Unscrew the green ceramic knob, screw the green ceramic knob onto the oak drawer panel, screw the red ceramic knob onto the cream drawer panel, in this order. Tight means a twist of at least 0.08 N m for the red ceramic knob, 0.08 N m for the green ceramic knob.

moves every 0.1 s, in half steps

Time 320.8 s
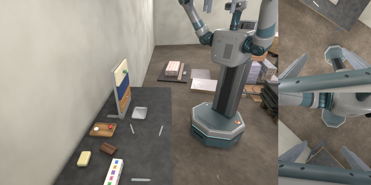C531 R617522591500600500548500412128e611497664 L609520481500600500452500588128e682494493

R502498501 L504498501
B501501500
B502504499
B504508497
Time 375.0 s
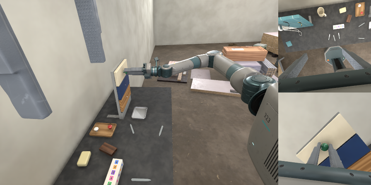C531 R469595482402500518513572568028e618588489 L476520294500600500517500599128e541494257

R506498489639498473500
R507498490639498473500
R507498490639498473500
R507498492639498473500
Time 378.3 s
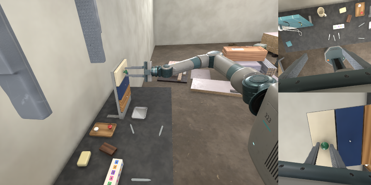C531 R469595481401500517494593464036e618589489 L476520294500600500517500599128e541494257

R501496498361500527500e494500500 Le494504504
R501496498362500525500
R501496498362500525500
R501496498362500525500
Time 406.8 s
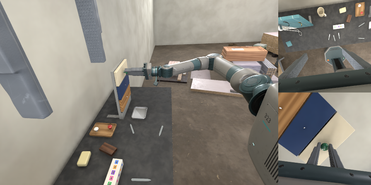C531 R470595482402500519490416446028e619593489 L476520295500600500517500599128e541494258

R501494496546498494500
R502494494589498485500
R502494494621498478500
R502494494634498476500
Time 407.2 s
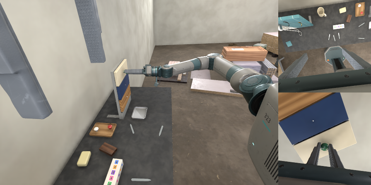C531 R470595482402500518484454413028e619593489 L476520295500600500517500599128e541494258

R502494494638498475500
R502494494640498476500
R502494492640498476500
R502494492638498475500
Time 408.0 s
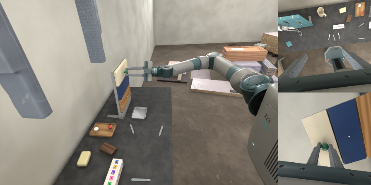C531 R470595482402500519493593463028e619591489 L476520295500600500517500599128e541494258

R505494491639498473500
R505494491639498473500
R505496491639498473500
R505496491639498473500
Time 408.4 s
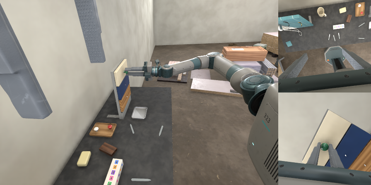C531 R470595482402500518508590543028e619591489 L476520295500600500517500599128e541494258

R505496491639498473500e498490499 Le492504506
R505496491639498473500
R505496491641498474500
R505496491641498474500
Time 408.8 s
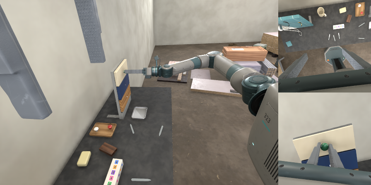C531 R470595482402500518517538591028e619589489 L476520294500600500517500599128e541494258

R507496492639498473500
R504498493639500473500
R504498495639500473500
R503498499638500475500
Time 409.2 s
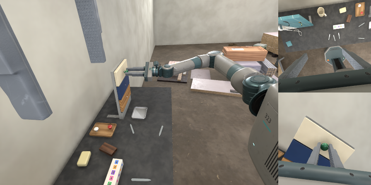C531 R470595481402500518515448584028e619589489 L476520294500600500517500599128e541494258

R503498499638500475500
R503498499632500475500
R503496497594500482500
hold
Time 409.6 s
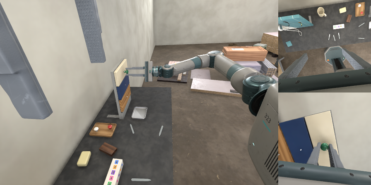C531 R471595481402500518506406532028e619589489 L476520294500600500517500599128e541494258

R501496496518500495500
hold
R501498498502500501500
R503498499
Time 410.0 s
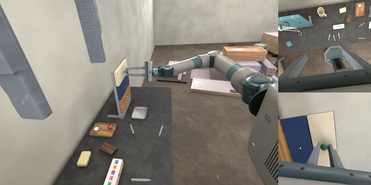C531 R470595481402500518505404528028e619589489 L476520294500600500517500599128e541494258

hold
R503496497
R510496495
R521496492
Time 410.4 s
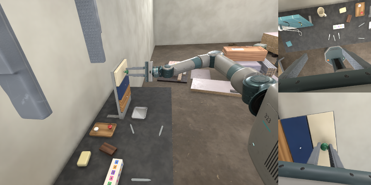C531 R471595481402500518505404528028e620589489 L476520294500600500517500599128e541494258

R538502491493500502500
R554512488480500504500
R563534487467498506500
R559562487460498508500
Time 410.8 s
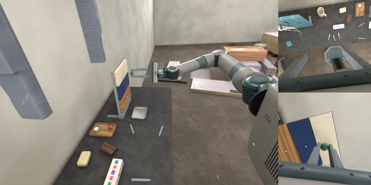C531 R480599479402500518507409540028e627588488 L476520294500600500517500599128e541494258

R545588489455500509500
R530608491456500507500
R517620493458500507500
R508624496460500508500
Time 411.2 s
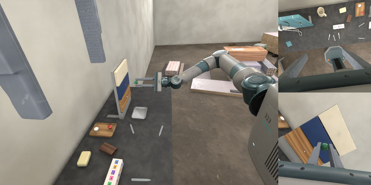C531 R485617479402500518511422562028e629589488 L476520294500600500517500599128e541494258

R501624498462500507500
R494624498462500507500
R490614499463500505500e438532503
R488596498467500506500e441530500
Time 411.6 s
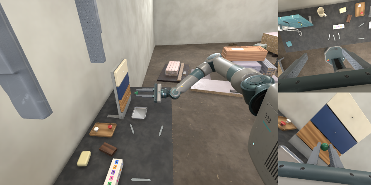C531 R483638479402500518514438578028e621594488 L476520294500600500517500599128e541494258

R490564499477500505500
R496536499
hold
R501500498498500499500
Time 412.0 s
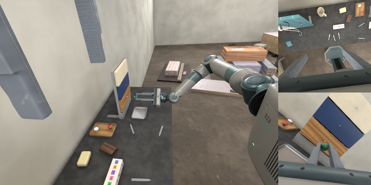C531 R482645479402500518515445582028e616597488 L476520294500600500517500599128e541494258

hold
hold
R475498507
R452498512
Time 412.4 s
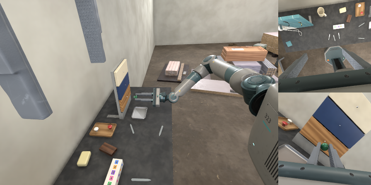C531 R480645479402500518514445582028e615597488 L476520294500600500517500599128e541494258

R438498516
R441498513
R458496507
R474496502
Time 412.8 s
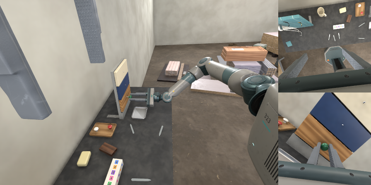C531 R471645482402501518514445582028e607599488 L476520294500600500517500599128e541494258

R487494502
R491496501
R491496501
R489496501493502502500
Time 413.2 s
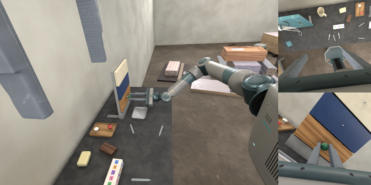C531 R470645482402501518514445582029e606600487 L477520294500600500517500599128e541494258

R491498503455502509500
R491498503410502517500
R491498503379502524500
R491498503366502526500e494510498
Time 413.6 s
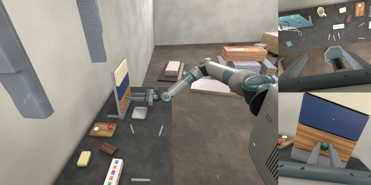C531 R470645482402500518517483597028e607601487 L477520294500600500517500599128e541494258

R491498503362502525500e494508498
R491498503362502525500e494508498
R491498503359502526500e496508499
R492498504368502525500
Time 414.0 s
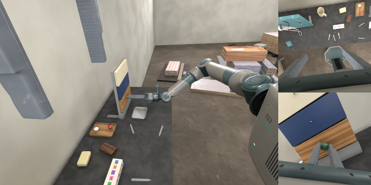C531 R470645482401500517513569571028e607602487 L477520294500600500517500599128e541494258

R499498502406502518500
R504498499449502509500
R506498500
hold
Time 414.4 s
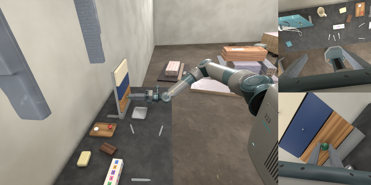C531 R470645482402500517508588546028e608603487 L476520294500600500517500599128e541495258

hold
hold
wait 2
R503498499500500500504
R500498500494500500500
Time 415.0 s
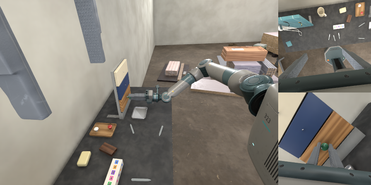C531 R470645482402500517508588546029e608603487 L476520294500600500517500599128e541494258

R500498500460500506500
R500498500422502513500
R502498501393502518500
R502498501382502521500
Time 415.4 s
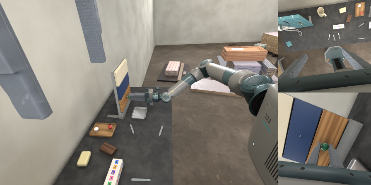C531 R470645482402500517502599512029e608604487 L476520294500600500517500599128e541494258

R502498501378500522500
R502498501378500522500e496504499
R500498500376500521500
R500498500382500521500
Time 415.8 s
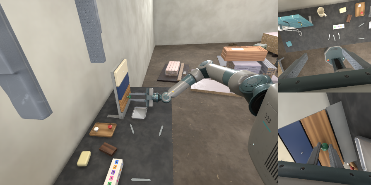C531 R470645482402499518489582444029e609605487 L476520294500600500517500599128e541494258

R500498500415500515500
R502498501456500507515
R502498501485500501508
hold
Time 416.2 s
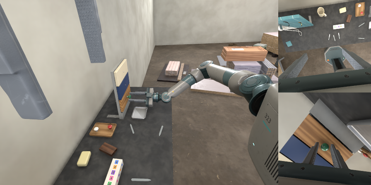C531 R470645482402500518485555418038e609605487 L476520294500600500517500599128e541494258

hold
R501496496
R501496496504500499500
R501496496515500499500
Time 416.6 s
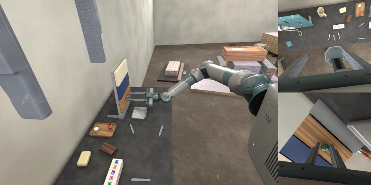C531 R470645482402500518485556419037e609605487 L476520294500600500517500599128e541494258

R501498498551500491500
R501498498592500483500
R501496498621500478500
R501496498634500476500
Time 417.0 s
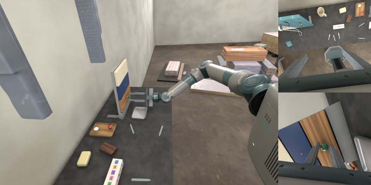C531 R469645482402500518492590458037e609605487 L476520294500600500517500599128e541494258

R501496498636500475500e489490501
R501498498638500475500
R501494498638500475500
R501496496638500475500
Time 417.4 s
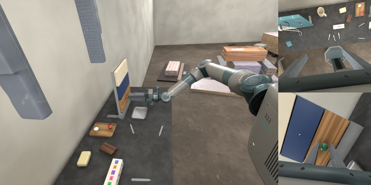C531 R469645482402500518507593537037e608603487 L476520294500600500517500599128e541494258

R501496496638500475500
R501496498638500475500e489490501
R501498498638500475500
R501496498638500475500
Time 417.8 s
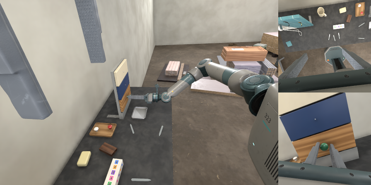C531 R469645482402500518517535592037e607602487 L476520294500600500517500599128e541494258

R501498498636500475500
R501496498636500475500
R501496496636500475500
R501496496638500475500e489488501
